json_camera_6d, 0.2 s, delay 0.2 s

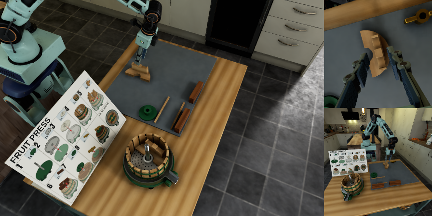R -105 -243 1221, -26 47 84, 41 -74 54, 40. Base. Camera 1867, 0 -57 -82
{"arm": {"position": [-0.105, -0.243, 1.221], "rotation": [-0.877, -0.480, 0.002, 0.407, -0.741, 0.535], "gripper": 0.040}, "base": [0.000, 0.000, 0.000]}

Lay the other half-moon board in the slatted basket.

{"arm": {"position": [-0.115, -0.226, 1.255], "rotation": [-0.877, -0.480, 0.003, 0.406, -0.741, 0.535], "gripper": 0.040}, "base": [0.000, 0.000, 0.000]}
